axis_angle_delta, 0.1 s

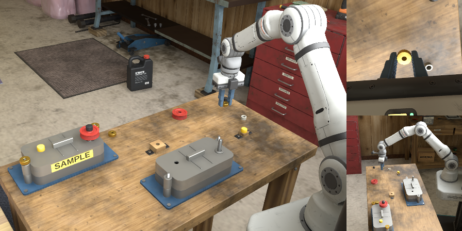R 672 -34 53, 0 0 -100, -3 -100 0, 27. Base. Camera -397 703 746, 77 -37 -51, -40 -91 6

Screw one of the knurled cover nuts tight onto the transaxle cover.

position: -3.6 2.6 2.7; rotation: 0.00 0.00 1.00 9.5; gripper: 2.3
base: 0.0 0.0 0.0
